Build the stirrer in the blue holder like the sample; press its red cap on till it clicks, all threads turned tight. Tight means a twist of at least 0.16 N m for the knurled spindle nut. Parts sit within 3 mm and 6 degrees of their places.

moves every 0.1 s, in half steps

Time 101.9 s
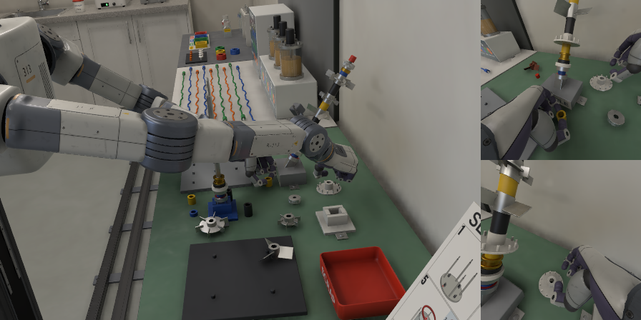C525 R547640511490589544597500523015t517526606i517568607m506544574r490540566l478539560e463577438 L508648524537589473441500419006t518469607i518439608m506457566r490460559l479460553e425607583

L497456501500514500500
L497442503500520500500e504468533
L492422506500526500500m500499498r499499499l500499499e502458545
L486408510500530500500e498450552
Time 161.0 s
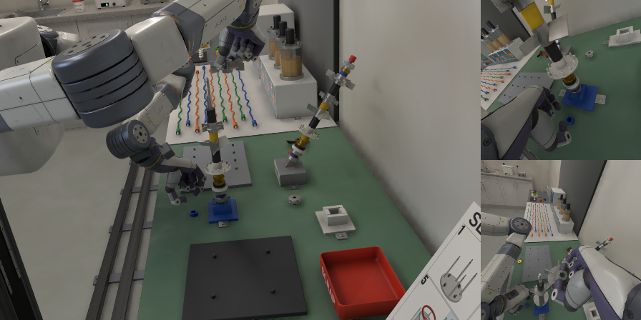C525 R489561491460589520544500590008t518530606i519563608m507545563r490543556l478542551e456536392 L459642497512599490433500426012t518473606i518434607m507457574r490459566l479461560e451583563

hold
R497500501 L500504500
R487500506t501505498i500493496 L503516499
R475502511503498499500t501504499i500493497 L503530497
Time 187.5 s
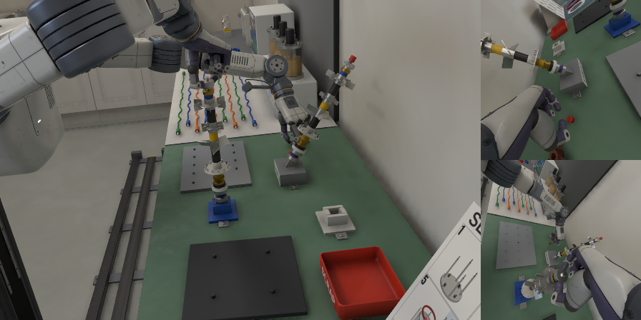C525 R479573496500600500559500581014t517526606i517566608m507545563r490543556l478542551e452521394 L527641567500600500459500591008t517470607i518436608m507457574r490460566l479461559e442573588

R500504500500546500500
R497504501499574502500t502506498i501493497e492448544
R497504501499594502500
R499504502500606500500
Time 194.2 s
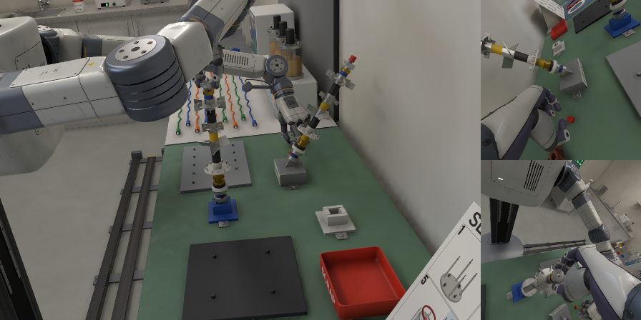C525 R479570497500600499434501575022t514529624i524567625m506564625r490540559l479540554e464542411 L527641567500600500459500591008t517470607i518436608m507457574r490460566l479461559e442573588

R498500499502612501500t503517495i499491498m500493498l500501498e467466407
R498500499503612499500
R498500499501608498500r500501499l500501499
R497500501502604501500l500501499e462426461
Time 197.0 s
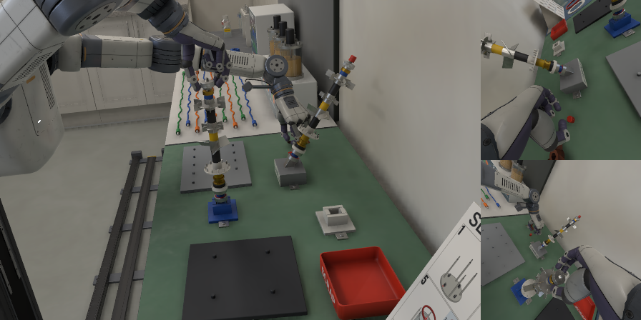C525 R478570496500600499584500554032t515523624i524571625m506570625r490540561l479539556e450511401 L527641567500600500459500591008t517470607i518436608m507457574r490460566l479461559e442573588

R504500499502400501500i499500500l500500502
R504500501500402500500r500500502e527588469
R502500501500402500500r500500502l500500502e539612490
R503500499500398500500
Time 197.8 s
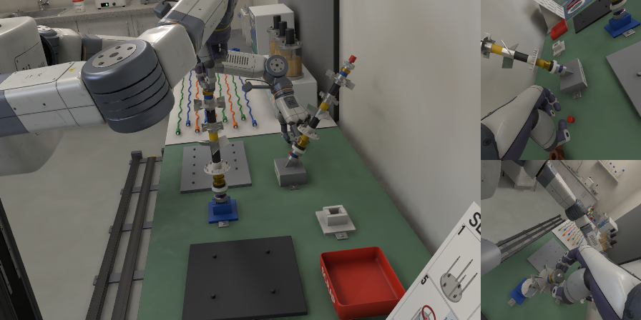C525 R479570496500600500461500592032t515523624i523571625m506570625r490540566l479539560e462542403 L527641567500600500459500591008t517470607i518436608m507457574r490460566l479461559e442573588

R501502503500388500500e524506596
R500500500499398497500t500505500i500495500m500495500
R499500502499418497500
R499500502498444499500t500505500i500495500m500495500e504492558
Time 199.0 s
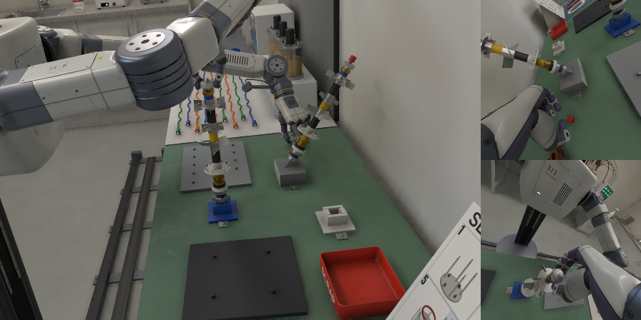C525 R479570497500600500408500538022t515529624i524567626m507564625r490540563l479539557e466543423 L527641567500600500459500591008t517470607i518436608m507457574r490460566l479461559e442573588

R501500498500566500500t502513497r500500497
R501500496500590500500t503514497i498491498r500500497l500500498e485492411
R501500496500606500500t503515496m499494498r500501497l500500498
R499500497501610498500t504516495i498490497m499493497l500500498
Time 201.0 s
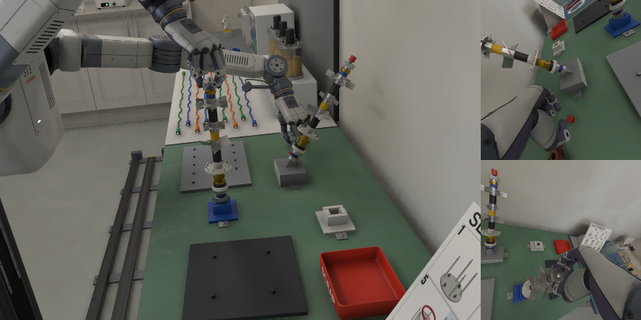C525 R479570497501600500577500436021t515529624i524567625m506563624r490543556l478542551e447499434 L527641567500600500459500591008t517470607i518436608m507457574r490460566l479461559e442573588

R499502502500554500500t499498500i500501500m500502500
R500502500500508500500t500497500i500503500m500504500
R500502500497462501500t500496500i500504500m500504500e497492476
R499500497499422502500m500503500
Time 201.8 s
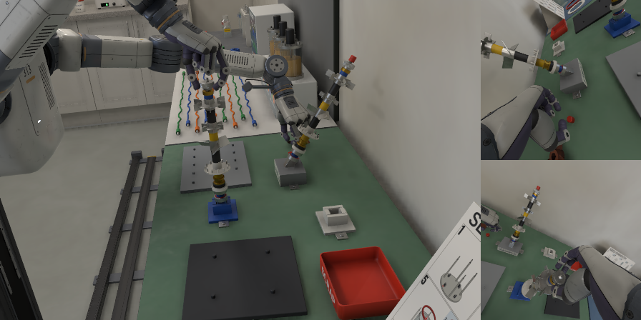C525 R478570496500600499599500489031t514524625i525571626m506568625r490543556l478542551e448501419 L527641567500600500459500591008t517470607i518436608m507457574r490460566l479461559e442573588

R500500500502390501500r500498504l501498507
R500500500502390501500r500498507l501498505
R503500499502392501500l500500503e512568411
R503500499501398498500r500500505l500500502
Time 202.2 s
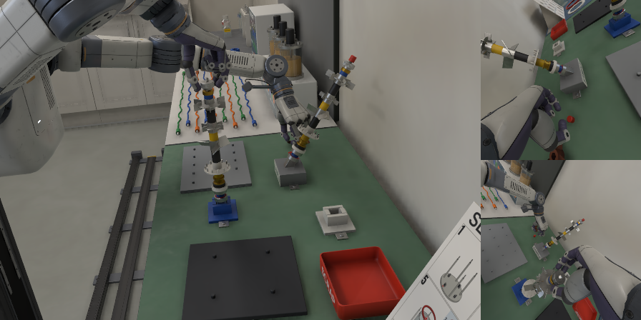C525 R478570496500600499580500560032t515523624i524570626m506570626r490540564l478539557e450512399 L527641567500600500459500591008t517470607i518436608m507457574r490460566l479461559e442573588

R503500499501402498500r500500502
R502500501500402500500e534606473
R504500501500402500500l501499501e543620497
R504502499499396502500
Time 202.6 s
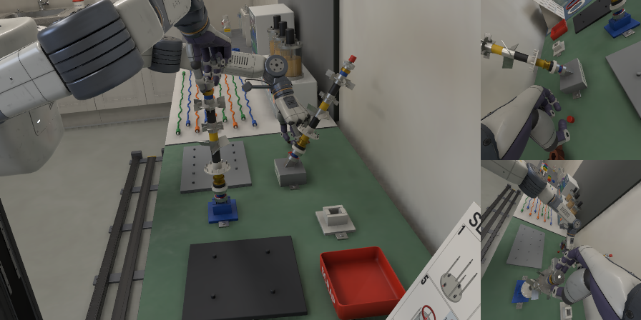C525 R479570496500600499526500596032t515523624i524570626m506570626r490540566l478539559e456530393 L527641567500600500459500591008t517470607i518436608m507457574r490460566l479461559e442573588

R504500501500392500500
R501500503500388500500
R499500502500388500500
R499502502500390500500e527516591
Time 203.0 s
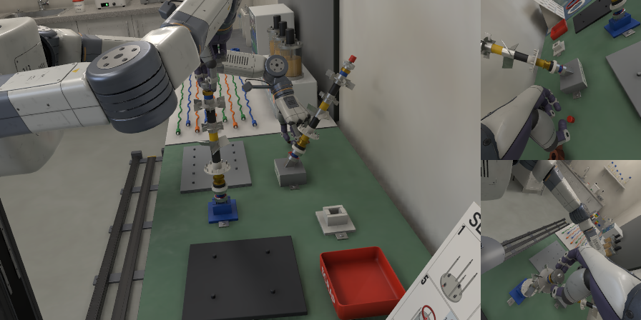C525 R479570496500600500454500589032t515523624i524570626m506570626r490540566l479539560e463543405 L527641567500600500459500591008t517470607i518436608m507457574r490460566l479461559e442573588

R501502503500390500500t500503500i500497500m500497500e521496599
R501500503499404497500t500506500i500494500m500494500
R499498502499426497500
R500500500499454497500t500505500i500499500m500494500
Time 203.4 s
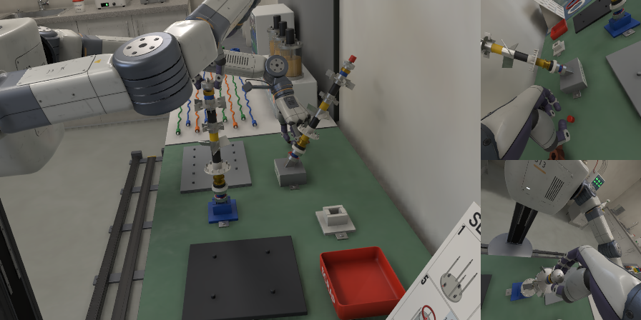C525 R479570497500600500409500543025t515526625i524567626m506565626r490540566l479539560e466543422 L527641567500600500459500591008t517470607i518436608m507457574r490460566l479461559e442573588

R501500498t500500499m500494500
Ri500500499m500497499
Rt500507498i499493498
Rt501515497i499491498m500496497r500500497l500500498
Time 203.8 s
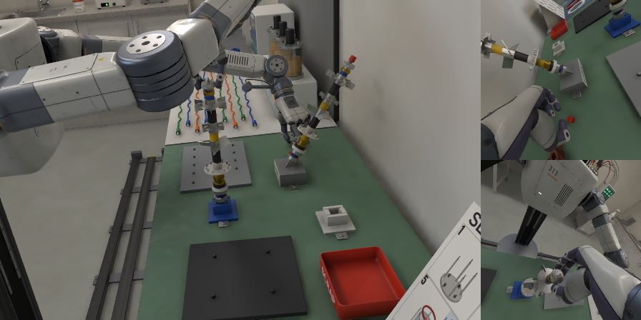C525 R479570497500600500406500534024t515526624i524567625m506562625r490540566l479539560e466543424 L527641567500600500459500591008t517470607i518436608m507457574r490460566l479461559e442573588

R500500500500506500500t501514497i499492499l501500497
R500500500500524500500t501514497r500500497e497494472
R501500498500550500500i499491498m500495498r500500497l501501497
R501500498500580500500t502514497r500500497
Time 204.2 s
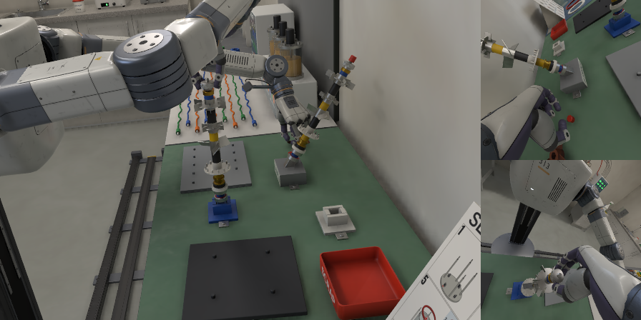C525 R479570497501600500413501549021t513528624i524567626m506563625r490540562l479539556e466542420 L527641567500600500459500591008t517470607i518436608m507457574r490460566l479461559e442573588

R499500497500598500500t504516496i499490497m500493498l500500498e482496406
R499500497502608501500t504517495i498490497m499493497r500501497l500500498
R499500497502610501500t505518495i498489497m499492497l500500498e467468407
R498500499502610501500r500501497l500501498
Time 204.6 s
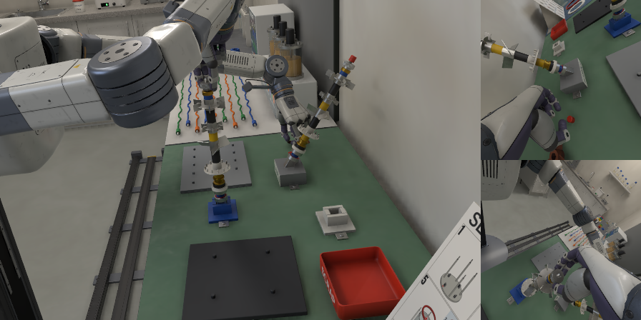C525 R479570496500600499465501594021t513528624i524566626m506562625r490540559l479540553e461540402 L527641567500600500459500591008t517470607i518436608m507457574r490460566l479461559e442573588

R498500499502608501500m500493497l500501498
R497500501503604499500m500494498r500501498e460422460
R498500499501600498500
R497500501500596500500e467408504
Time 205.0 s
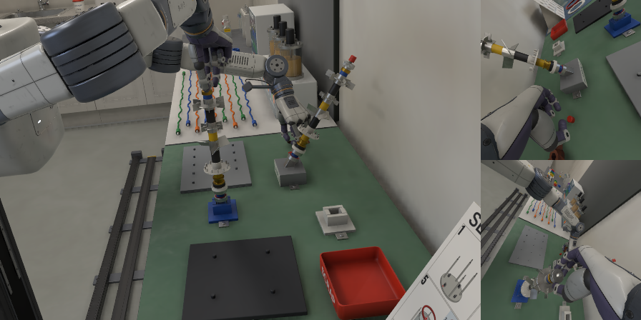C525 R479570496500600499535500594020t514528624i524566626m506561625r490541557l478541552e454526393 L527641567500600500459500591008t517470607i518436608m507457574r490460566l479461559e442573588

R497502501502596501500r499502499l500501499
R497502501500600500500
R497502501500606500500
R499502502500610500500e488430589
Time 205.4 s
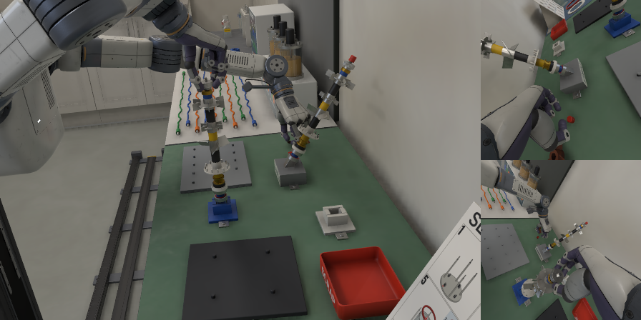C525 R478570496500600500586500551020t514528624i524566626m506561625r490543556l478542551e450511401 L527641566500600500459500591008t517470607i518436608m507457574r490460566l479461559e442573588

R501502504500610500500
R501502503498610499500e491448613
R499502502497610501500
R499502502497612501500e492474615
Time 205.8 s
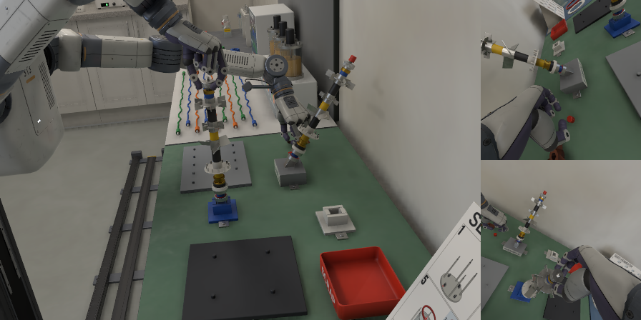C525 R478570496500600501598500479020t514528624i525566626m506561625r490543556l478542551e448501421 L527641567500600500459500591008t517470607i518436608m507457574r490460566l479461559e442573588

R499502502499612502500t505517495m500495498
R499502502497598501500t503508498i499495499m500498499
R499502502497578501500t500499500i500501500m500501500
R499502502499536502500t500498500i500502500m500502500
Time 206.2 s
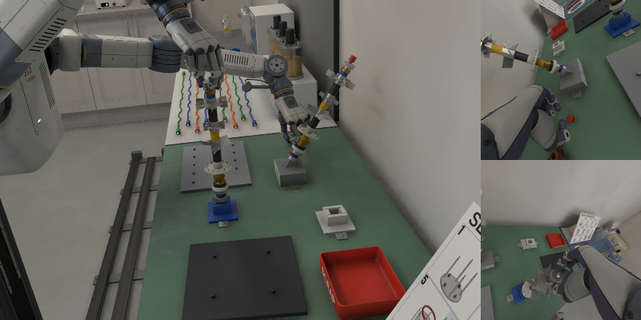C525 R478570497501600500564500423022t514528624i525567626m505562625r490543556l478542551e448500438 L527641567500600500459500591008t517470607i518436608m507457574r490460566l479461559e442573588

R500502500500490500500t500496500i500504500m500504500e497496495
R499502497500444500500t501495500i500505500m500508500r500498502l500499502e496490459
R499500497500412500500i499503499m500508500r500499504l500499503
R499498497500396500500t501499500i499500499m501505500r500498507l501498506
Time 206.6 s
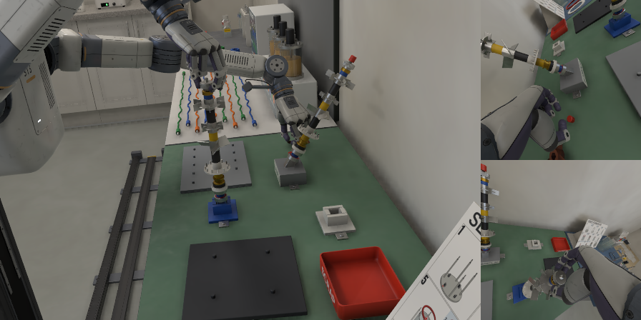C525 R478571497500600500583500444033t514523624i524572626m506569625r490542558l478541552e448499432 L527641567500600500459500591008t517470607i518436608m507457574r490460566l479461559e442573588

R501500498500390500500l501500504e507516395
R501500498500390500500i500499500r500500504l500500502
R500500500500390500500r500500502l500500502
R500498500500390500500r500500502e507554395
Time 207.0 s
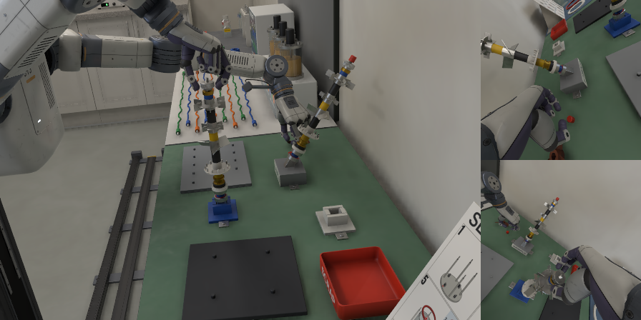C525 R478571497500600500599500515033t515523624i524571625m506571625r490541563l478540557e450505411 L527641567500600500459500591008t517470607i518436608m507457574r490460566l479461559e442573588

R501500498500390500500r500500502
R503500499502394501500r500500502l501500501
R503500499502400501500l501500501e513570441
R504500499502404501500r500499501e522580463
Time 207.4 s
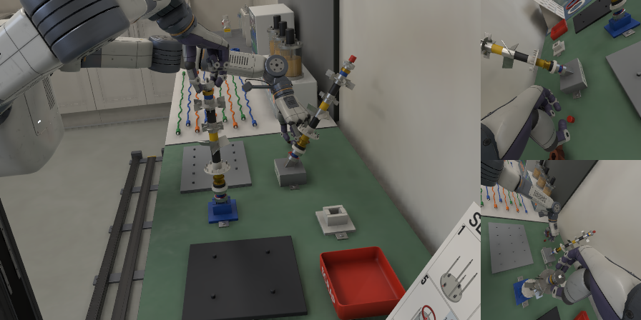C525 R478571496500600499563500577033t515523624i524570625m506571625r490541566l479540558e451518395 L527641567500600500459500591008t517470607i518436608m507457574r490460566l479461559e442573588

R502500501500404500500l500499501e537608484
R502502501500398500500e542618505
R504502499500396500500
R504500501500390500500
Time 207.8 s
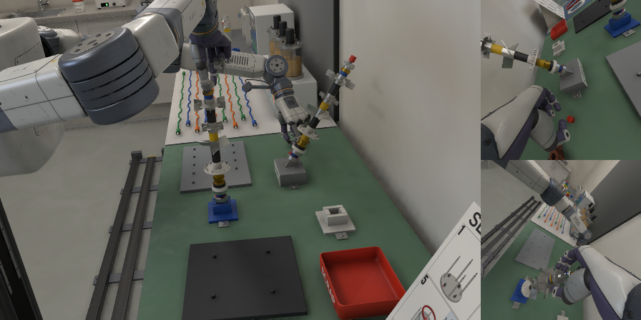C525 R479571496500600500501500600033t515523624i524570625m506571625r490540566l478539559e458538395 L527641567500600500459500591008t517470607i518436608m507457574r490460566l479461559e442573588

R501500503500390500500
R499500504500390500500e530528583
R499502502501390498500e524506590
R499500502501394498500t500505500i500496500m500496500
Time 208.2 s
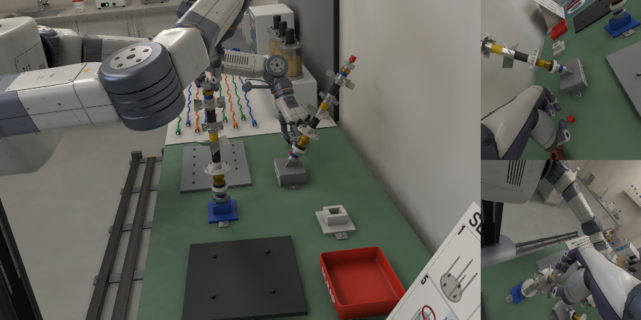C525 R479570497500600500432500573033t515523624i524570625m506571625r490540566l478539559e465544411 L527641567500600500459500591008t517470607i518436608m507457574r490460566l479461559e442573588

R499500502498412499500e510492581
R501500503498436499500t500505500i500496500m500496500
R502500501498466499500t500499500i499500500m500496500
Rt500499500m500496500
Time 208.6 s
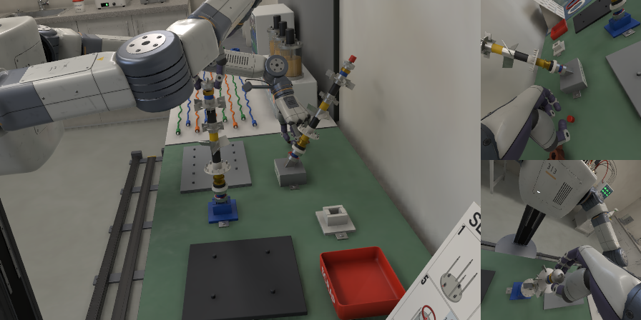C525 R479570497500600500406499535026t515527625i524568626m506566625r490540566l478539559e466543424 L527641567500600500459500591008t517470607i518436608m507457574r490460566l479461559e442573588

Rm500498500
Rt501509498i500496499m500499499r500500499
Rt501513497i500494499m500498499r500500497l501500497
R500500500501512498500t500509498i500496499
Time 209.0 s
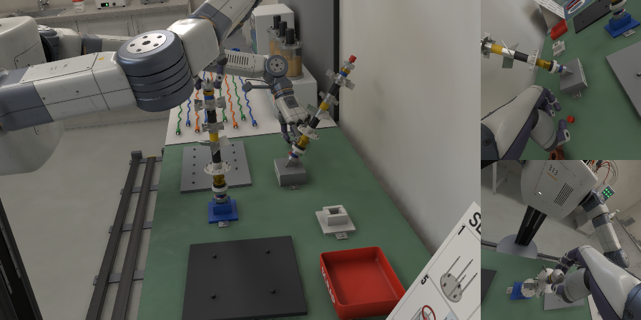C525 R479570497500600500406500534024t515528624i524568625m506565625r490540565l478539559e466543424 L527641567500600500459500591008t517470607i518436608m507457574r490460566l479461559e442573588

R501500498501534498500t500508498i499494499m500496498r500500497l501501497
R501500496500562500500t501509498i499493499m500495498r500500497l501501497e493498437
R501500496500588500500t502511498m499494498
R499500497500604500500t503513497i499493498r500500497l500500498
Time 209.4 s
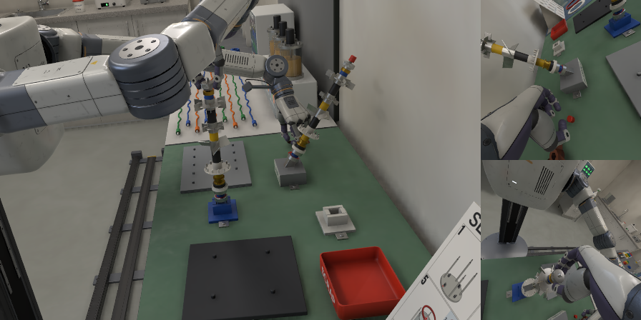C525 R479571497500600500425501566023t514528624i524567626m506565625r490540561l479540555e465543414 L527641567500600500459500591008t517470607i518436608m507457574r490460566l479461559e442573588

R498500499500610500500t503515496i499492498m500494498r500501497l500500498e471478402
R498500499502612501500t503516495i499491497m500493497l500500498
R498500499503612499500r500501497l500501498
R498500499503608499500e463438446
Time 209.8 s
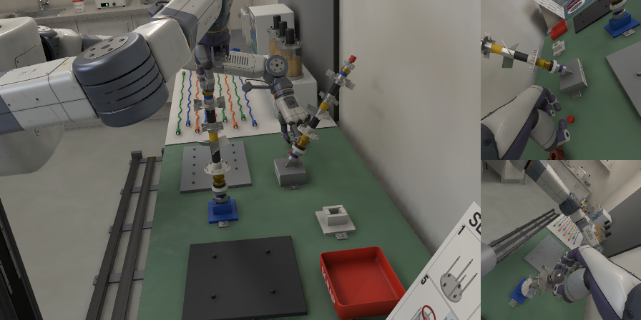C525 R479571496500600499491501600022t514529624i524567625m506564624r490541558l479540552e459537397 L527641567500600500459500591008t517470607i518436608m507457574r490460566l479461559e442573588

R498500499502602501500t504516496m500494498r500501498l500501499e461414471
R497500501502596501500
R497500501500596500500
R497500501500596500500r500501499l500501499
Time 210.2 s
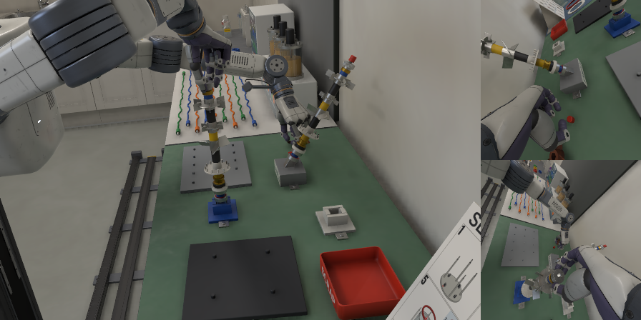C525 R479571496500600500555500584022t514529624i524567625m506564624r490541557l478541551e452521394 L527641567500600500459500591008t517470607i518436608m507457574r490460566l479461559e442573588

R499502502500604500500e485424554
R499502502500608500500
R499502502500610500500e490430596
R499502502500610500500
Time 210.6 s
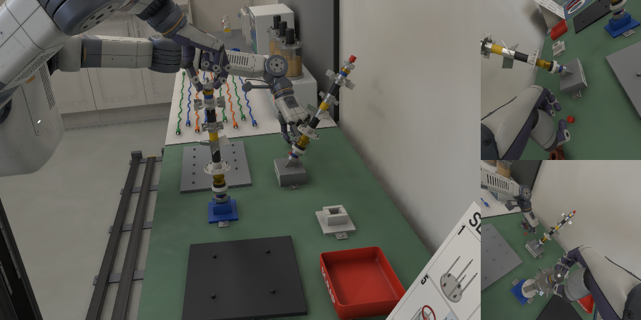C525 R478571496500600500596500527022t514529624i524567625m506564624r490542556l478542551e450508407 L527641567500600500459500591008t517470607i518436608m507457574r490460566l479461559e442573588

R499502502500612500500
R501502503499612502500e495470614
R501502503497612501500
R499502502497606501500t504512497i498493499m500495499r500501500e485484605
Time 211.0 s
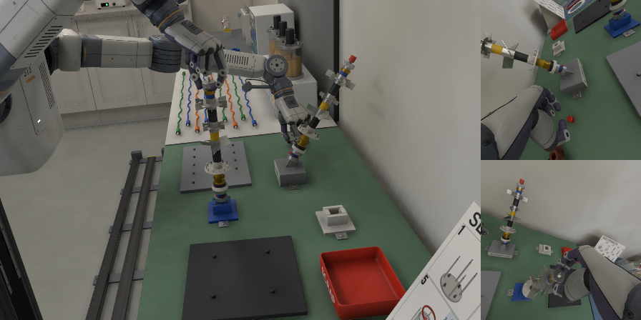C525 R479571496501600501589500454022t514529624i524567625m506564624r490542556l478542551e449501428 L527641567500600500459500591008t517470607i518436608m507457574r490460566l479461559e442573588

R497502501497590501500t501504499i499498499m500498499
R497502501499564502500t500499500i500501500m500501500r500499500
R499502502499518502500t500497500i501503500m500503500r500499500
R500502500500472500500t500497500i501504500m500504500e497494482
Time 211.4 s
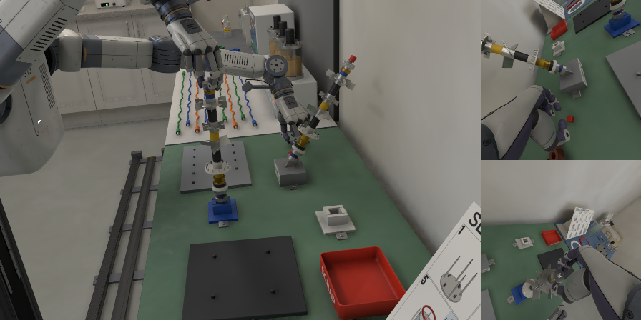C525 R478571497501600500561500421026t514527624i524569625m506566625r490542556l478542551e447500439 L527641567500600500459500591008t517470607i518436608m507457574r490460566l479461559e442573588

R499502497500430500500i500503500
R499500497500404500500i500499500
R499498497500392500500t500499500e507506401
R501500498500390500500t500498500i500499500m500501500r500498502l500499501
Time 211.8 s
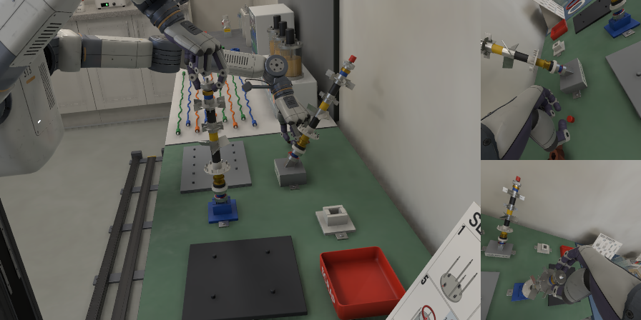C525 R478571497500600500594500467030t514525624i524570625m506569625r490542556l478542551e448500425 L527641567500600500459500591008t517470607i518436608m507457574r490460566l479461559e442573588

R500500500500392500500t501499500r500499506l501498505
R500500500500392500500t501499500r500499505l500498504e508548391
R501498498500390500500l501499506
R501498498500390500500m500501500r500500502e506564409
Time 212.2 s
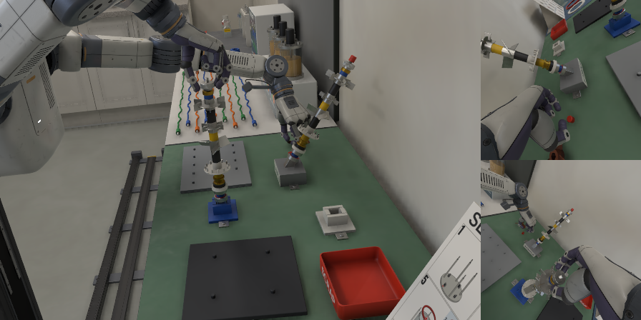C525 R478571497500600499591500540031t515523624i524570625m506569625r490540561l478540555e450508404 L527641567500600500459500591008t517470607i518436608m507457574r490460566l479461559e442573588

R503500499502396501500m500501501r500500502l501500504
R504500499502402501500l500500502
R504500501502402501500r500500502e531600468
R502500501500402500500r500500502e540616492
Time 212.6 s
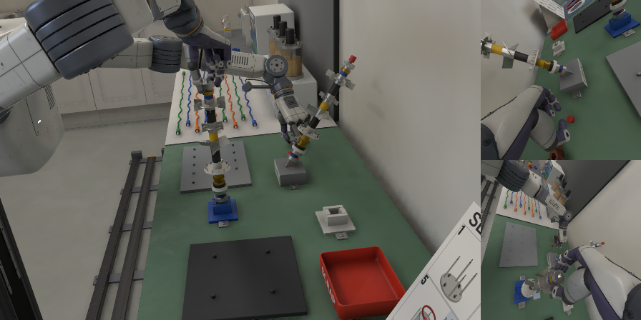C525 R478571496501600500545500589032t515523624i524570625m506571626r491540563l479539559e453523393 L527641567500600500459500591008t517470607i518436608m507457574r490460566l479461559e442573588

R503502499500398500500
R503502499500394500500r500500502
R501500503500390500500
R501500504500388500500
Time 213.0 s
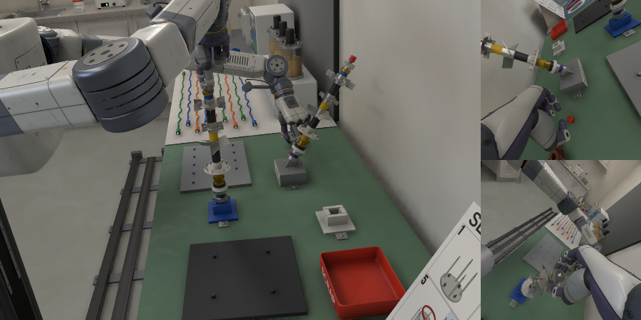C525 R479571496500600500475500597032t515523624i524570625m506571626r491540566l479539559e461541399 L527641567500600500459500591008t517470607i518436608m507457574r490460566l479461559e442573588

R501500503500390500500e531524592
R501502503498390499500e523502598
R499500502498402499500t500505500i499495500m500494500e514488588
R499502502499420497500
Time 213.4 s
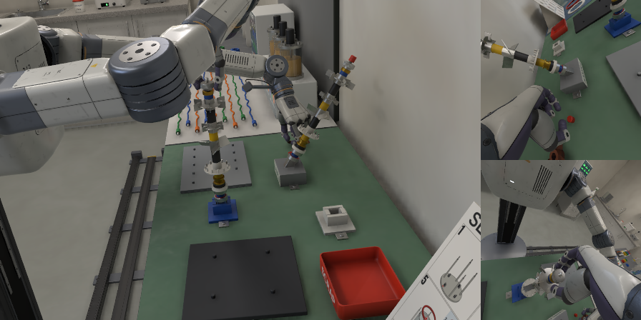C525 R479571497500600500417500555030t515524624i524569625m506569626r491540566l479539559e466543417 L527641567500600500459500591008t517470607i518436608m507457574r490460566l479461559e442573588

R500500500499448497500i500495500m500494499
Rt500499500i500501500m500494500
R501500498500494500500t500503499i500498499m500498499
Rt501510497i499495498m500496498r500500498l500500499
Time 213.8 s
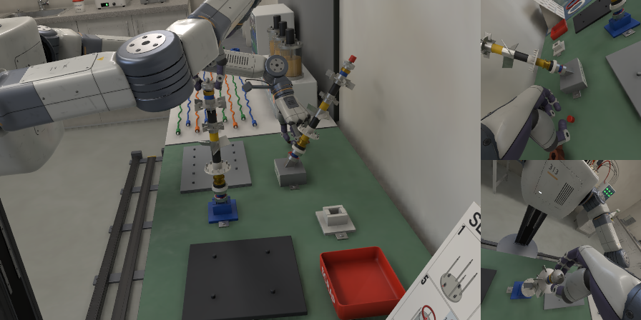C525 R479571497500600500406500534025t515525625i524567625m506564626r491540566l479539559e466543424 L527641567500600500459500591008t517470607i518436608m507457574r490460566l479461559e442573588

Rt501515496i499493498m500496497r500500497l501500497
R502500501498504499500t501513497i499494499
R502498501498522499500r500500497
R502498501500544500500r499500497l500500498e495498456
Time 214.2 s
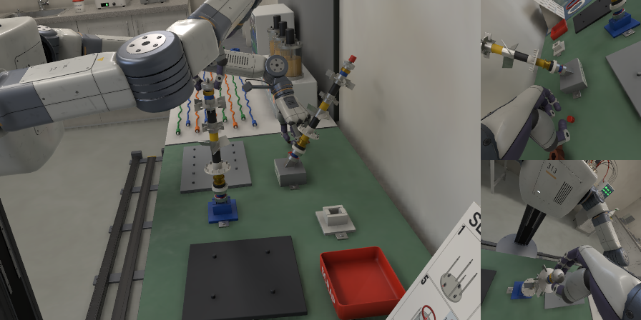C525 R479571497500600500408500539023t515528624i524567625m507564625r491540563l479540556e466543423 L527641567500600500459500591008t517470607i518436608m507457574r490460566l479461559e442573588

R501498498500572500500i499493498l500500498
R499498496500594500500m499494498r500500497l500500498e482492406
R499498497502608501500t502513497i499492498m499493498l500501498
R498498499503612499500t503515496i499491498r500501497l500501498e468470404
